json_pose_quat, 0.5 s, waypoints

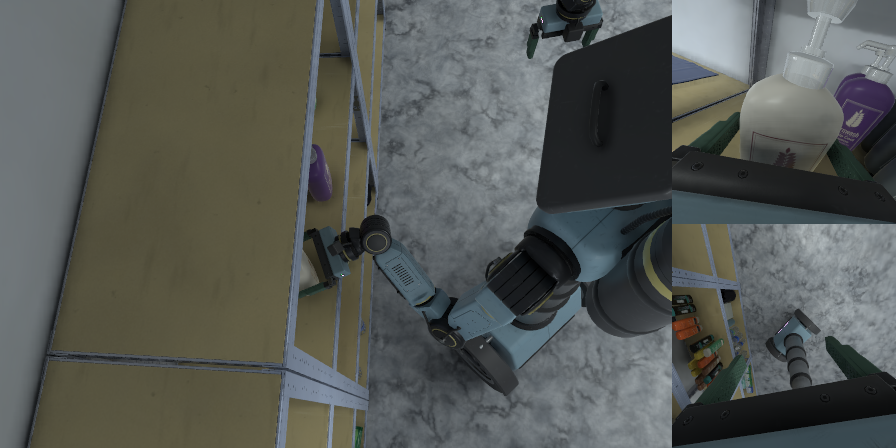R 331 -221 763, 0 1 -100, -56 -83 0, 110. L 392 536 636, 39 90 -21, 92 -39 1, 110. Camera -29 548 1889, 33 -12 -94, -65 -75 -13
{"right": {"position": [0.331, -0.221, 0.763], "rotation": [0.002, -0.956, 0.293, 0.002], "gripper": 0.110}, "left": {"position": [0.392, 0.536, 0.636], "rotation": [0.342, -0.648, -0.431, -0.526], "gripper": 0.110}}

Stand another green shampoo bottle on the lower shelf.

{"left": {"position": [0.368, 0.441, 0.641], "rotation": [0.336, -0.654, -0.423, -0.530]}}
